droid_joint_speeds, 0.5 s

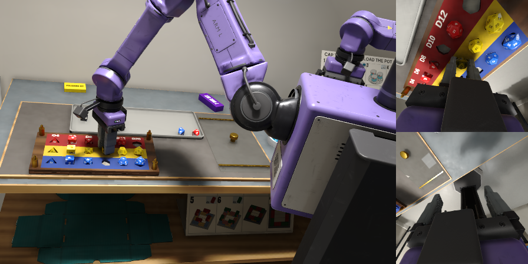R joints 120 19 86 108 86 105 -126, 357 19 1114, 0 0 -100, 0 -100 0, 94. L joints 154 31 -62 116 30 -32 -121, 214 594 897, 0 0 -100, -69 -72 0, 26. Torso joints 769. Base. Camera -661 319 1519, 86 3 -50, 15 -97 19

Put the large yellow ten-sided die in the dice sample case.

[0.00, 0.00, 0.00, 0.00, 0.00, 0.00, 0.00, 0.00, -0.01, 0.02, 0.01, -0.01, -0.01, 0.02, 0.00, 0.77, 0.000, 0.000, 0.000, 0.000]
